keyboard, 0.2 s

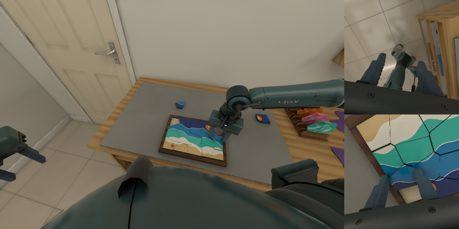R 193 439 273, 0 100 0, -91 0 42, 46. L -400 338 111, 0 100 0, 71 0 70, 56. Base. Head -13 48. Camera 486, 0 74 67, 100 0 0

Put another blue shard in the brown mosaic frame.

R> z15
